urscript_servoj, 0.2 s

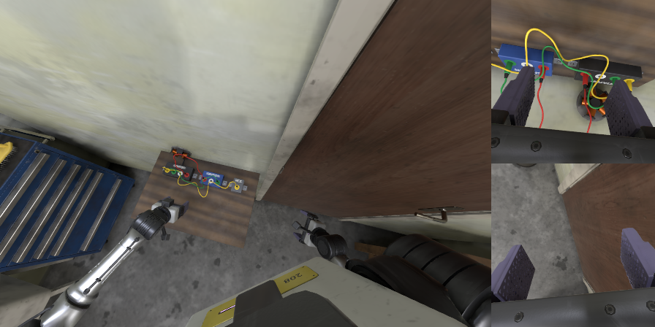R joints -58 -6 10 129 21 -46 106, 116 -249 83, 47 9 -88, 72 -61 33, 94. L joints 18 55 -60 116 29 -50 27, 392 230 128, 41 -28 -87, 57 82 0, 76. Torso joints 639. Base. Camera 210 -20 856, 32 -12 -94, -36 -93 0
servoj([-1.0053, -0.1081, 0.1735, 2.2564, 0.3640, -0.7998, 1.8458]) # right
rq_move(0) # right
servoj([0.3131, 0.9607, -1.0404, 2.0322, 0.5058, -0.8694, 0.4749]) # left
rq_move(50) # left
set_torso([0.639])
set_base([0.000, 0.000, 0.0000])

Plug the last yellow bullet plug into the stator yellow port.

servoj([-1.0038, -0.1090, 0.1730, 2.2563, 0.3630, -0.8003, 1.8458]) # right
servoj([0.2536, 0.9550, -1.0372, 2.1134, 0.4130, -0.9225, 0.5405]) # left
rq_move(0) # left
set_base([0.000, 0.000, 0.0001])
